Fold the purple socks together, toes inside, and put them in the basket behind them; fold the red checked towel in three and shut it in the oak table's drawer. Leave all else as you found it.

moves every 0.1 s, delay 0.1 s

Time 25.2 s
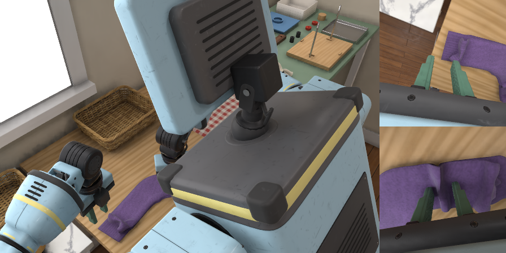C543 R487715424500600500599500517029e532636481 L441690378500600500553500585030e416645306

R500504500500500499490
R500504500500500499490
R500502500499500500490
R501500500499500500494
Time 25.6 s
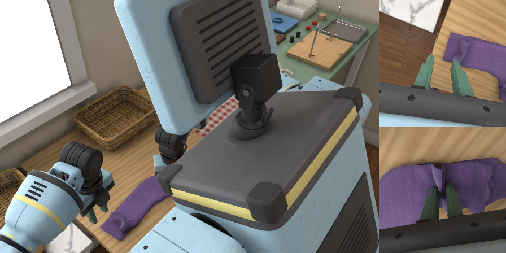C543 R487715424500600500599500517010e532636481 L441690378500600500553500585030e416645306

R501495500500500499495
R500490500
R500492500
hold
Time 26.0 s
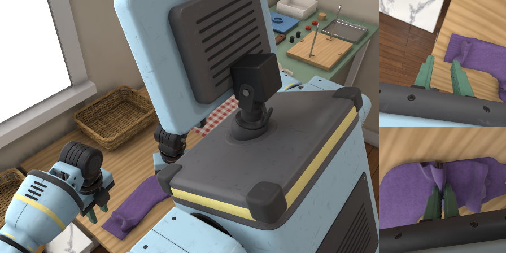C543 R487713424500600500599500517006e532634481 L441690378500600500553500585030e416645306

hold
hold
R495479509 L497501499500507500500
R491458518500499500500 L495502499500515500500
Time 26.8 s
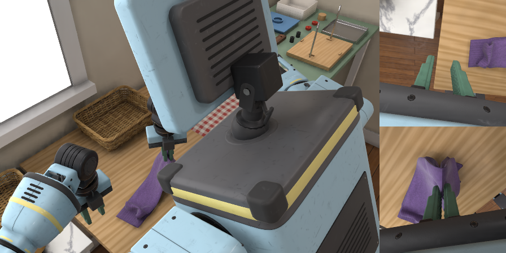C543 R481686434497600507597501526006e537618482 L438690378500600500577500564030e416645304

R488453523509488502500 L494503498500518500500
R487452524510488503500 L494501499500518500500
R486452524510488504500 L494501499500518500500
R485453524509488505500e510475495 L493502498500518500500
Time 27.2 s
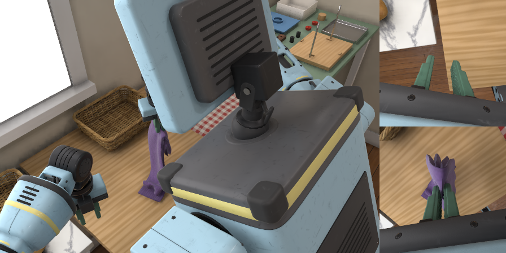C543 R475665445490597521590500543006e541607481 L435691377500600500591500540030e416645302

R485453526509488505500 L493502498500518500500e499497496
R485454527509488505500 L494501499500518500500e499494496
R483454528509487506500 L494500499500517501500e500497497
R481456529509487506500 L493502499500517500500
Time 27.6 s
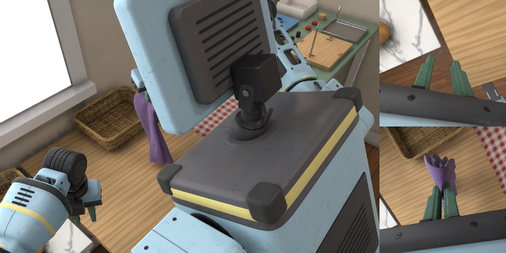C543 R468644456477593530581500559006e546598480 L433692376500600500599500514030e416644301

R479460531508488506500 L493502498500518500500
R477463533508488507500 L493502498500518500500
R474468537508488508500 L494502499500518500500
R472474540507488508500 L494502499500518500500
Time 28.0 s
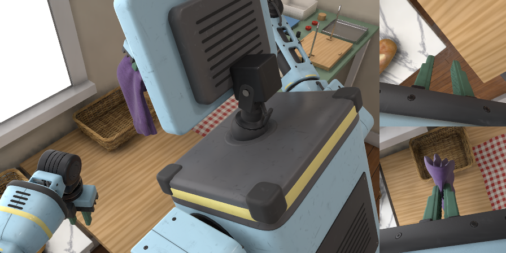C543 R458628471462586535569500573006e548596480 L430693375500600500599500486030e416644299

R469483541504492505500e492502498 L494501499500518500500
R467491541 L494501499500518500500
R467502540 L496501499500517501500
R468513540 L499501499500517501500
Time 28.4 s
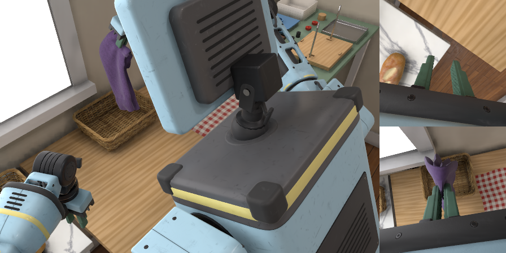C543 R444623489457583535563500577006e541599478 L427693375500600500592500460030e417644298

R474526534 L500500500500517500500
R482539526 L500500500500517500500
R487548514 L500500500500513500500
R490552503 L500500500500508500500
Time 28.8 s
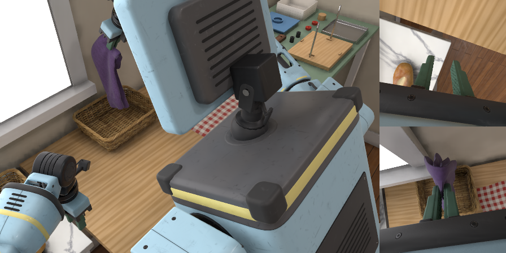C543 R435638501457583535563500577006e534608477 L427693375500600500579500439030e417644298

R487551492
R483548483 L500500500500501500500
R479544476
R478541473
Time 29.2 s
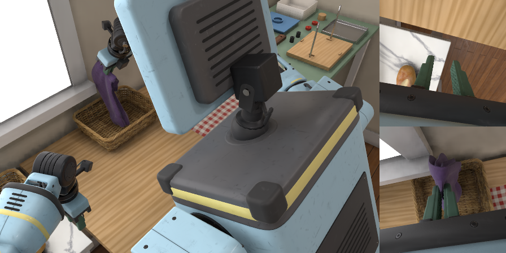C543 R428660494457583536563500577006e528617476 L427693375500600500577500436030e417644298

R477539472
R477537472
R480532476
R486525482
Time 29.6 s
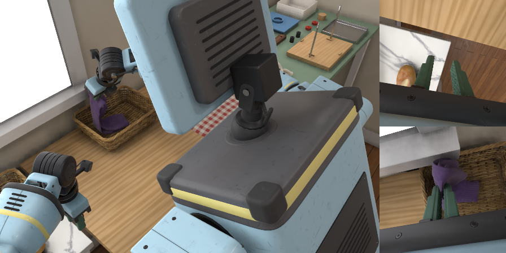C543 R418676482457583536563500577006e518625469 L427694375500600500577500436030e417644298

R498521496499500499500
R510520508497500497500
R518523516496500496500
R520526519496499495500
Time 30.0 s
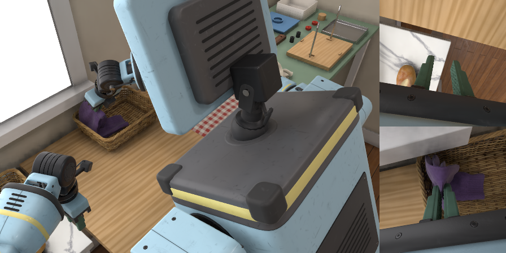C543 R421685484460586533564500577006e519630470 L427693375500600500577500436030e417644298

R520528520496499495500
R520528519495500495500
R521528519495500495500
R520527519496500495500
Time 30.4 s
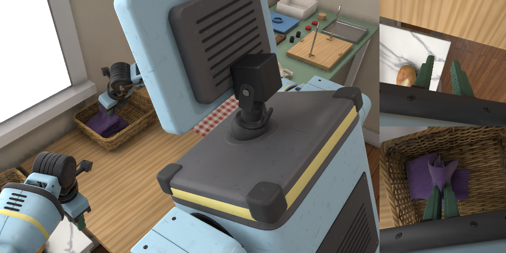C543 R428696492466590527563500577006e523634474 L427693375500600500577500437030e417644298

R518524516496500495500
R515520514497500496500
R511515511498500497500
R508511507498500498500
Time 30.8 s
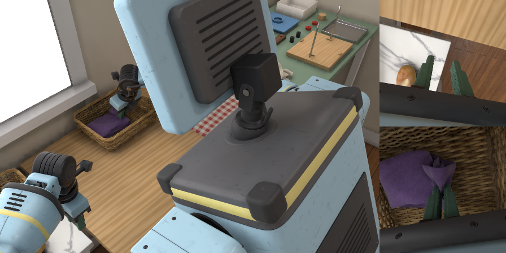C543 R436707499473594522564500577006e526641476 L427693375500600500577500437030e417644298

R504505503
hold
hold
R501500502500500500509
R503500504500500500524
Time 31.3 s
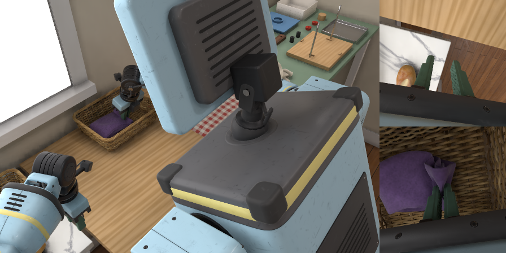C543 R437708500473594521564501577006e527641476 L427693375500600500577500437030e417644298

R503499504
R502497503
R502487501499500498500
R502475499498500496500
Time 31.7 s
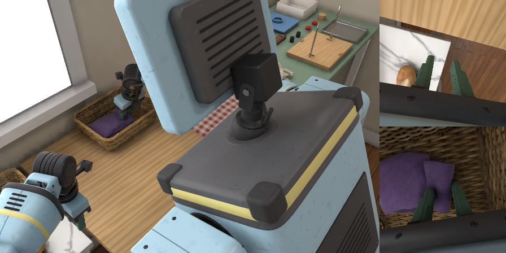C543 R438708502473594521564501577030e527641477 L427693375500600500577500437030e417644298

R505462494496499495500
R511455488495499494500e503471503
R519456482494500493500
R525463476494500493500
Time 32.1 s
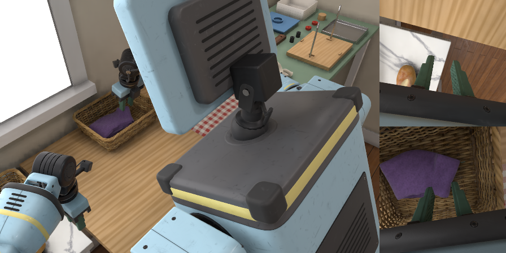C543 R441693499480597516563500578030e528632478 L427693375500600500577500437030e417644298

R528476474495500493500
R527485475495500494500
R521493479496500496500
R515496485497500497500
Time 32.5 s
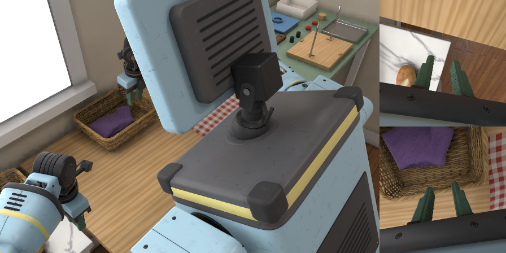C543 R454680488489599508563500578030e537624483 L427694375500600500577500436030e417644298

R509499491
hold
hold
hold
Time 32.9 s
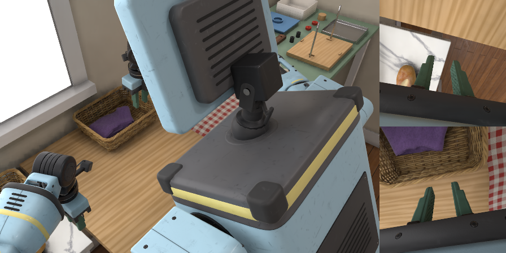C543 R457679485492599506563500578030e538623484 L427693375500600500577500437030e417644298

B500499500
B498497500
B497494500
B495491500
B493488500
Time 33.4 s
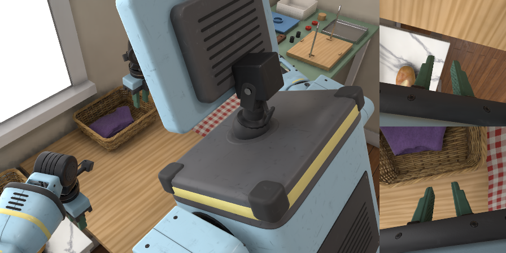C543 R458680485492599506563500578030e539624484 L428694375500600500577500437030e418644299

B492484500
B491481500
B489479500
B487477500
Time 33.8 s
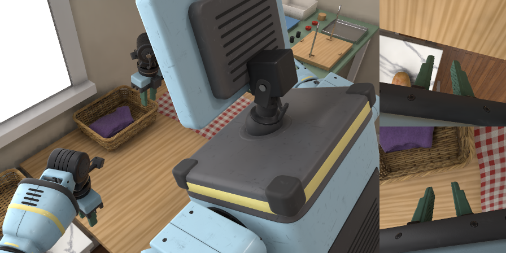C543 R466680489492599506563500578030e549624488 L437694379500600500577500437030e427644303

B486474500
B485472500
B484470500
B483468499
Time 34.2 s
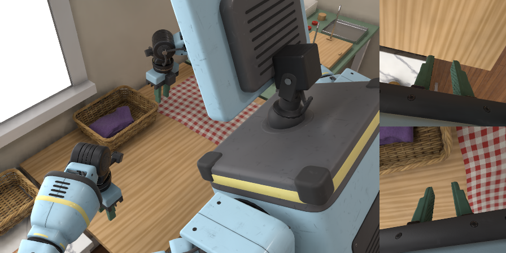C543 R478680494492599506563500578030e562624494 L449694384500600500577500437030e440644308

B482466499
B481464500
B481463500
B480463500
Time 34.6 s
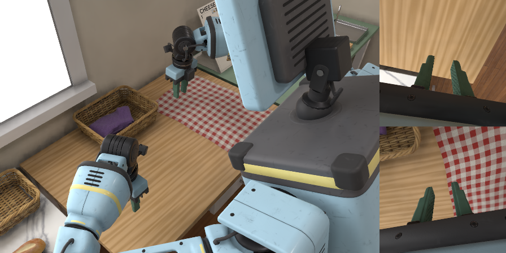C543 R495680500492599506563500577030e578624500 L465694391500600500577500436030e457644315

B480462500
B480462500
B479461500
B479461500
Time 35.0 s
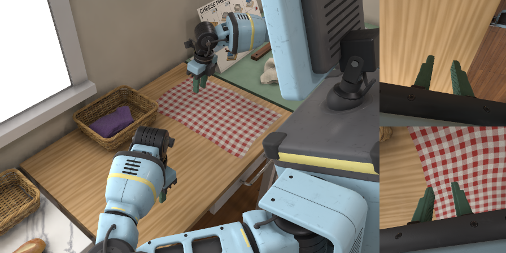C543 R510680507492599506563500577030e592624506 L481693397500600500577500436030e470644321

B480462500
B480463499
B481463499
B481464500
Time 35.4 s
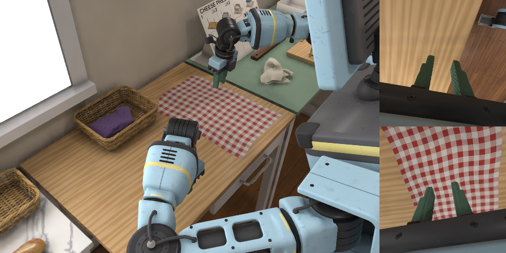C543 R528680514492599506563500577030e610624513 L498693405500600500577500436030e488644328

B482466500
B483468500
B484469500
B484471500
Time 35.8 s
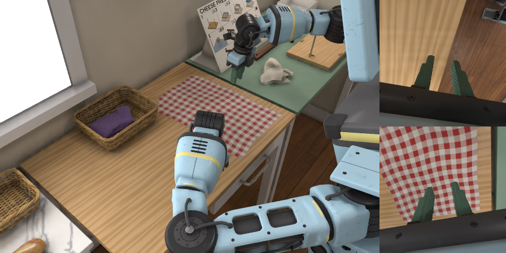C543 R544680521492599506563500577030e626624520 L515693411500600500577500436030e504644335

B486473500
B487476500
B489479500
B490481500
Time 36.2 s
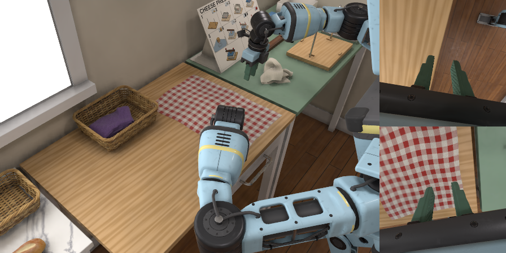C543 R558680527492599506563500577030e641624526 L528693417500600500577500436030e518644341

B491484500
B493487500
B495490500
B496493500
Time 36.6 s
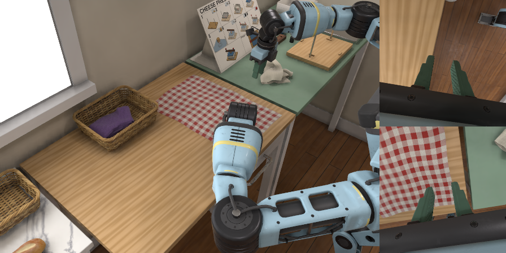C543 R565679530492599506563500577030e647624529 L535693420500600500577500436030e525644344

B498496500
hold
hold
hold
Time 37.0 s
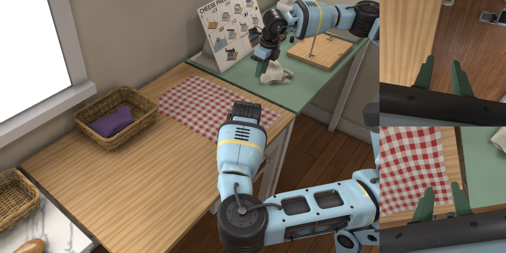C543 R567680530492599506563500577030e648624529 L537693421500600500577500436030e526644344

hold
hold
R501500500500508500503 L515503511502500503500
R502501500499516499506 L529506522505500506500
